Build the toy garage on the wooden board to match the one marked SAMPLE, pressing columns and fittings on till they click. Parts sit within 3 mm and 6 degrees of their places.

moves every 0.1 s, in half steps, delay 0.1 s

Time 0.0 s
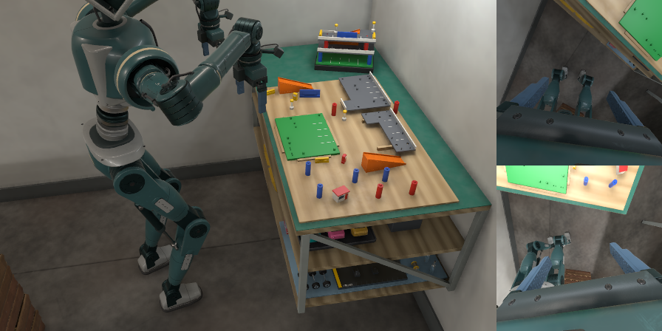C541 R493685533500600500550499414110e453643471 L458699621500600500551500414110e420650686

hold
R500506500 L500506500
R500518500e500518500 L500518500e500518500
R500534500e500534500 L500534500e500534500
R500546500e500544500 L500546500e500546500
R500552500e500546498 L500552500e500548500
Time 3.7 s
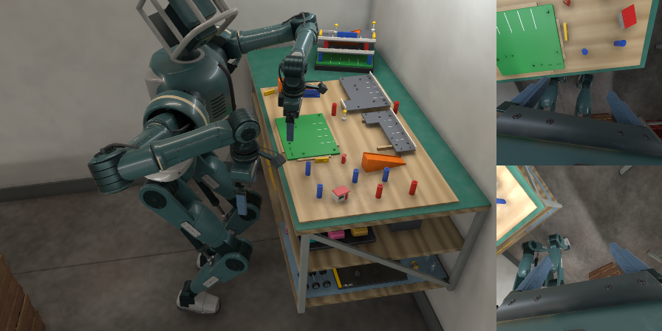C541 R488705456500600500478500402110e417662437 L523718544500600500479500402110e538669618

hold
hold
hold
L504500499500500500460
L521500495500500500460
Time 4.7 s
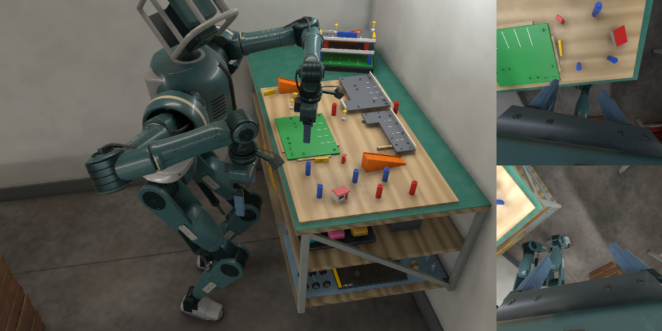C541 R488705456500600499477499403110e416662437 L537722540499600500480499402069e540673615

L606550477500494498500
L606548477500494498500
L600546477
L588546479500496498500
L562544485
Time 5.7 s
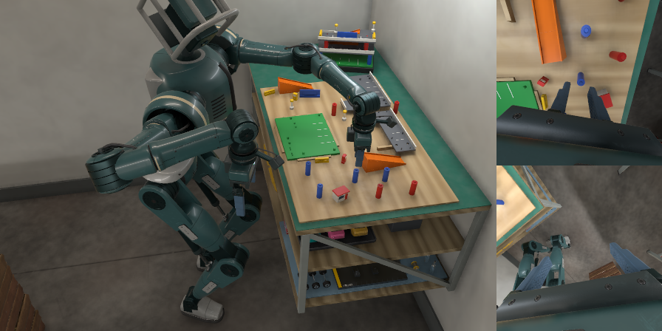C541 R488705456500600499477499403110e416662437 L574743530499600500487499401033e538686596

hold
hold
hold
L497522494
L495544493
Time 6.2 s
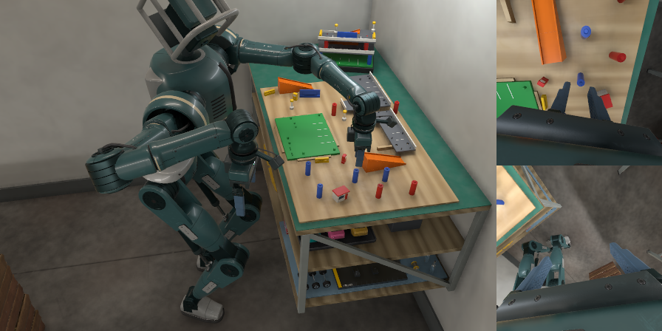C541 R488705456500600499477499403110e416662437 L574743530500600499487499401033e538686596

L495558493
L497558496500500498500
L500548500
L500534500500500500466
L500518500
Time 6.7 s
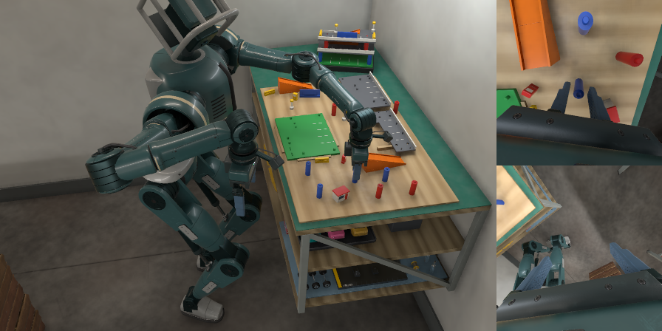C541 R488705456500600499477499403110e416662437 L574757529500600500487500401033e537692594

hold
hold
hold
hold
L500496500
L495476505500502500500
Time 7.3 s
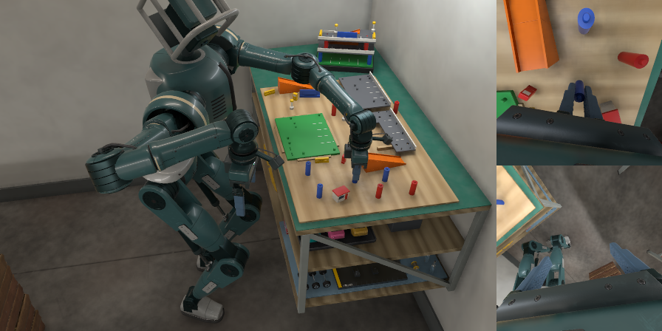C541 R488705456500600499477499403110e416662437 L574758529500600500487500401017e537694594

L486454512500504500500
L460458532500512500500
L435474554500522502500
L419488568500530502500
L412494573502534502500
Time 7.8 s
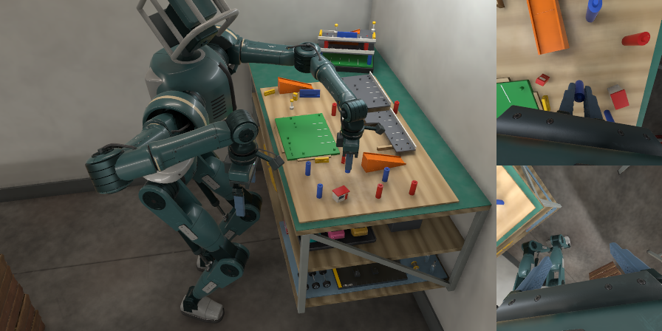C541 R488705456500600499477500403110e416662437 L566750536501600499478500402017e540689607

L410496576502536502500
L410496576501536504500e494486584
L413500571501534504500
L420502564500528502500
L439510551502520502500
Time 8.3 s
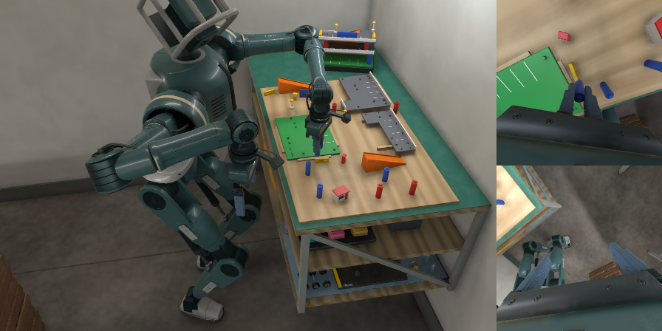C541 R488705456500600499477499403110e416662437 L543749556501600499449500414017e540685631

L460518534502512502500
L480518517502506502500
L493512507
L498506502500502500500
hold
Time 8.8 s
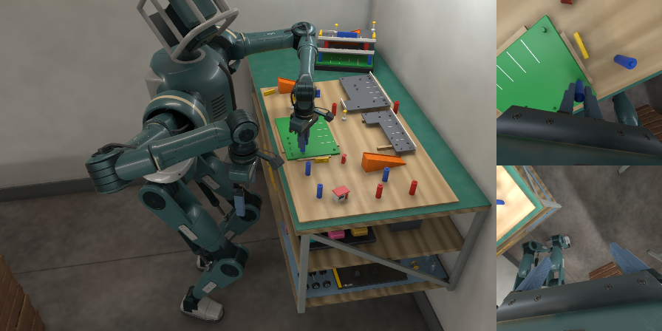C541 R488705456500600499477499403110e416662437 L534752564500600500440500420017e539687638

hold
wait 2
L504502499
L508506499
hold
L502504500
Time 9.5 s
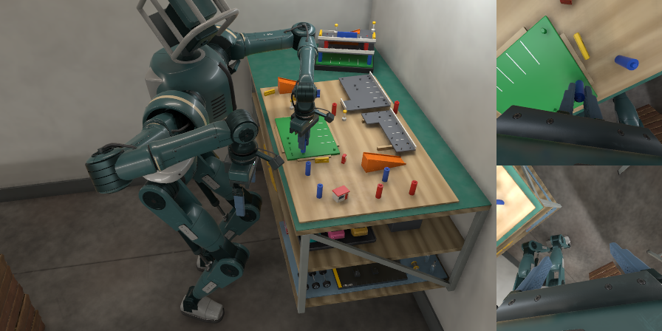C541 R488705456500600499477499403110e416662437 L535753564500600500439500420017e539687638

L500506500
L500510500
L500514500
L500518500
hold
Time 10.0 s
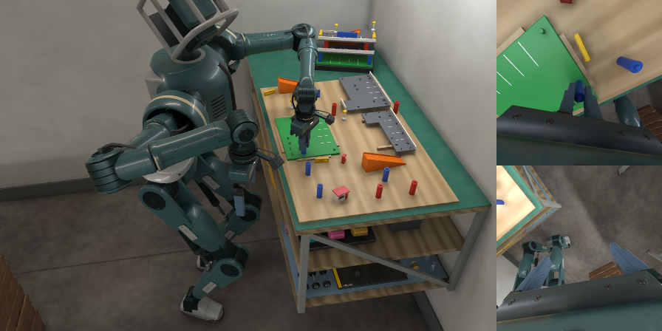C541 R488705456500600499477499403110e416662437 L535755564500600500439500420017e539688638

L500510500
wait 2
L500514500
L500516498
L500520498
L500520498
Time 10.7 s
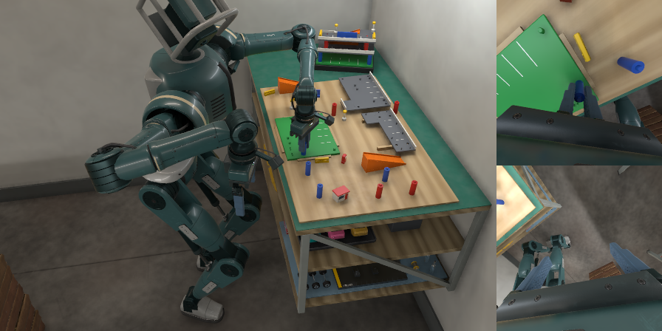C541 R488705456500600499477499403110e416662437 L535755564501600500439500420017e539689638

hold
L500518498
L500506498
L500494498
L500490498
hold
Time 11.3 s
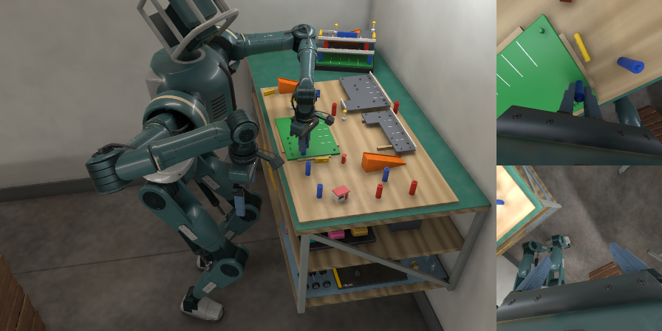C541 R488705456500600499477499403110e416662437 L535755564500600500439500420017e539689638

hold
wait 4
L500502498
L500506498500500500513
hold
hold
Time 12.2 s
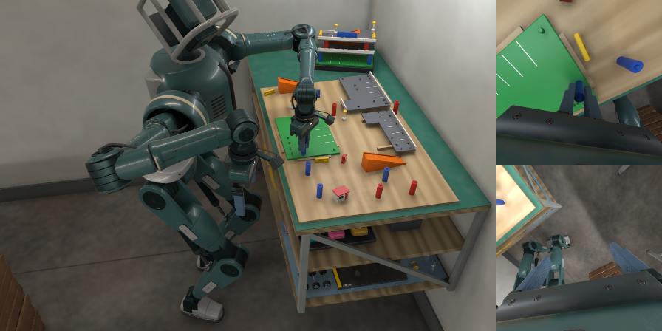C541 R488705456500600499477499403110e416662437 L535755564500600500439500420018e539689638

hold
L500496502
L502468502
L503440495500494500500
L513436476500464500500
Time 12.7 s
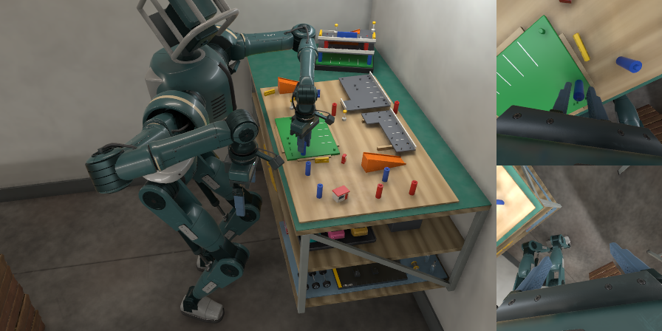C541 R488705456500600499477499403110e416662437 L535753564500600500439500420030e539688638

L524450454500434500500
L530470441500418500500e511482438
L531490437500414500532e509486438
L532502439500412500500
L530506443500412500500
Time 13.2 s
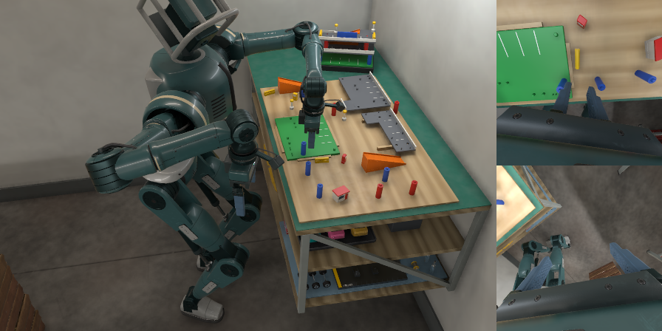C541 R488705456500600499477499403110e416662437 L541742552500600500492500400031e541682627

L528506445500412498500
L526506446500410498500
L526508446498412498500
L526506446498412498500
L528506445500412498500
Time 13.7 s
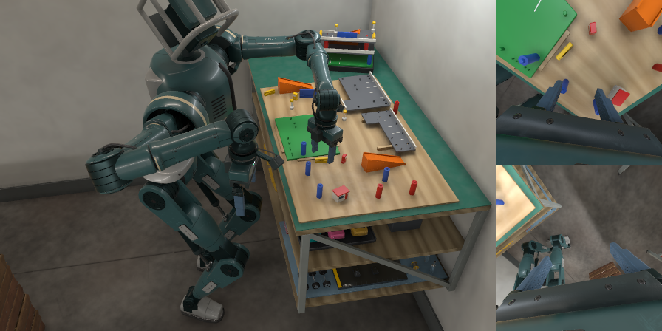C541 R488705456500600499477499403110e416662437 L548743537499600500567501426062e541683612

L528506445500412498500
L530506443498412498500
L530506441498412498500
L531510437500412498500
L533516437500416498500
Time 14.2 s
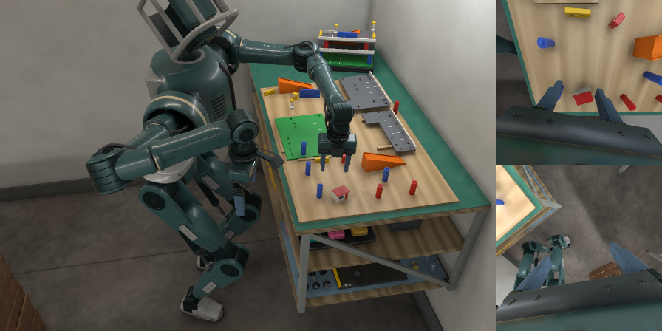C541 R488705456500600499477499403110e416662437 L555745522499600500600501498062e537685595

L525526450497438496500
L515534467497462496500
L510528484500482498500
hold
hold
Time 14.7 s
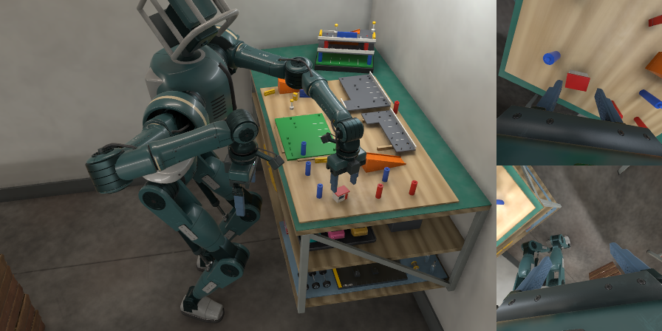C541 R488705456500600499477499403110e416662437 L560752510499600500589501546062e530690579

hold
hold
hold
L494518501
L488534504500502500500
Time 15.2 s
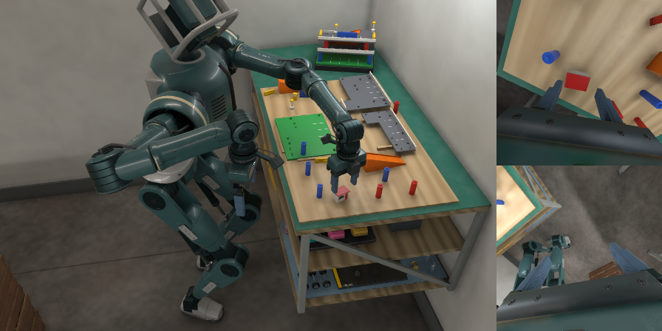C541 R488705456500600499477499403110e416662437 L560752510500600500589500546062e530690579

L488538504
L494528503500500500460
L498516500500500500460
L500506500500500500460
L500502500500500500460
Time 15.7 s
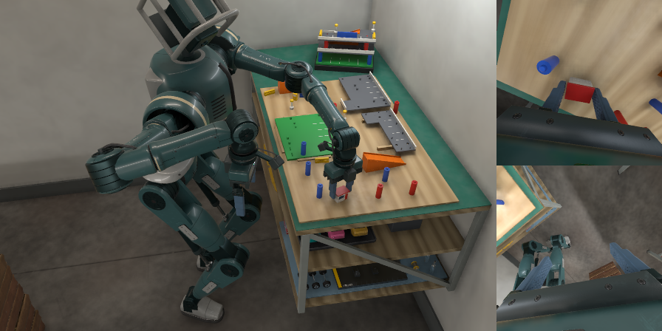C541 R488705456500600499477499403110e416662437 L559759511500600500589500546046e530693580

L500500500500500500490
L500500500500500500490
L500496500500500500490
L500468500
L499438506500504500500
L489430536500520500500
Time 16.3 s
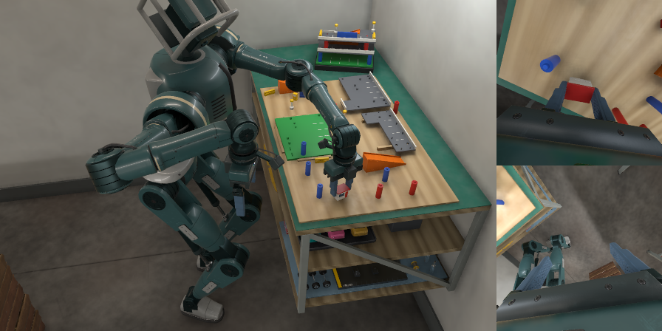C541 R488705456500600499477499403110e416663437 L558755511500600500589500545044e530692580

L478438570500536502500
L470456597500552502500
L464474614502562502500
L459486621503568504500
L460490625503572504500
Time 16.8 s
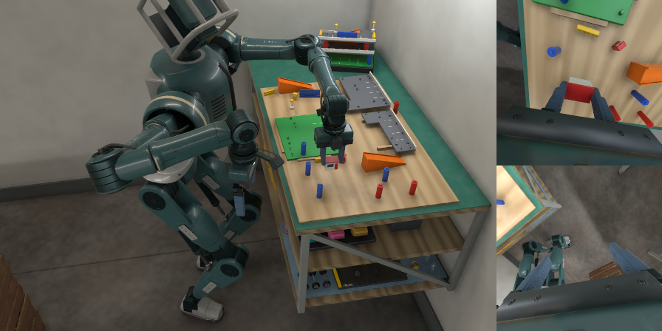C541 R488705456500600500477500403110e416663437 L552742533501600499600499505044e540682605

L460492625503576504500e496486628
L460490625503578504500
L460488625502578502500
L460490625500578502500
L460490625500578502500
